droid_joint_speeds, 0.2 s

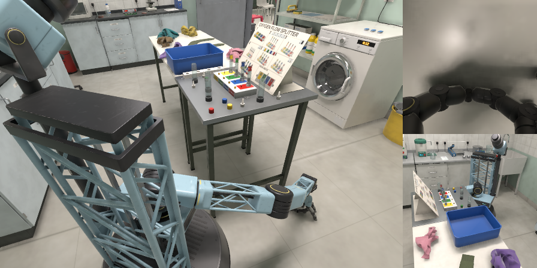R joints 68 104 63 50 -84 62 66, 639 -590 15, -4 -1 -100, 13 -99 0, 6, tips 0 -18 158, 30 107 170, 0 12 160, -30 104 172. Torso joints 15. Base. Camera -334 -398 1290, 72 35 -60, 40 -91 -5

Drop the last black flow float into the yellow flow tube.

[0.02, -0.07, -0.01, 0.09, 0.02, 0.02, 0.04, 1.00, 0.000, 0.000, 0.000, 0.000, -0.014, 0.009, 0.000, 0.000, 0.000, 0.000, -0.005, 0.004, 0.000, 0.000, 0.000, 0.00]
